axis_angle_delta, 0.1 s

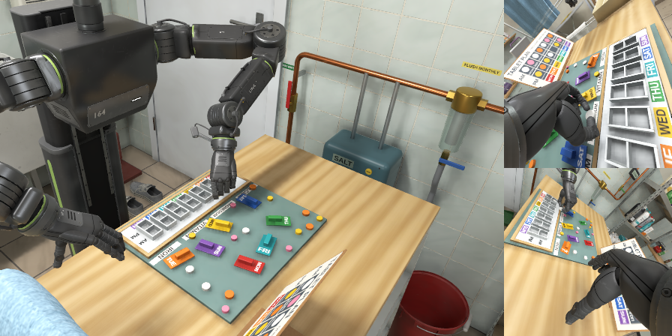R 465 -345 160, 0 0 -100, 50 87 0, 81, tips 13 -10 103, 18 89 104, 3 90 105, -11 90 102, -24 88 86. L 432 35 48, 0 0 -100, -61 79 0, 6, tips 15 -25 90, 16 -51 92, 5 -36 57, -9 -34 51, -18 -33 46. Base. Camera 967 -589 699, -47 68 -57, 80 60 5

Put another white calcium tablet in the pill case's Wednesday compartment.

right position: 0.0 0.0 0.0; thumb: 0.0 0.0 0.0; ring: 0.0 0.0 0.0
left position: -3.6 -0.6 -0.7; rotation: -0.20 0.94 -0.26 0.4; gripper: 0.0; thumb: 0.1 -0.3 -0.1; index: 0.0 0.2 -0.1; middle: 0.0 0.0 0.0; ring: 0.0 0.0 0.0; little: 0.0 0.0 0.0
base: 0.0 0.0 0.0
